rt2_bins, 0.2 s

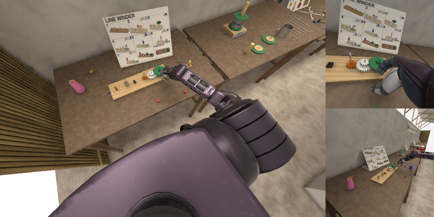R 516 -269 91, 24 38 -89, 84 -54 0, 36, tips 13 15 104, 20 64 106, 6 64 105, -8 34 55, -18 33 50. Base. Head -30 66. Camera 102 -33 669, 35 -20 -91, -50 -87 0

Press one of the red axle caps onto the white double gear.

0 97 140 125 138 122 123 141 128 128 128 128 128 128 128 128 128 128 128 128 128 128 128 128 128 128 128 128
